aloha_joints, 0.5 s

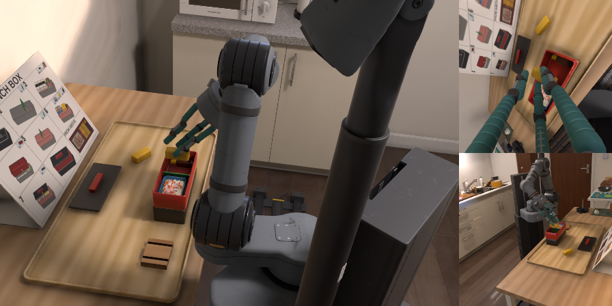R joints -41 102 14 111 21 78 69, 484 -63 977, 51 36 -78, 19 -93 -31, 31. Torso joints 666. Base. Camera -215 601 1672, 50 -63 -59, -75 -66 7
[-0.722, 1.780, 0.251, 1.943, 0.365, 1.369, 1.211, 0.24, 0.666, 0.000, 0.000, 0.000]

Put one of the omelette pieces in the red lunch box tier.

[-0.725, 1.783, 0.270, 1.957, 0.377, 1.345, 1.193, 0.22, 0.666, 0.000, 0.000, 0.000]
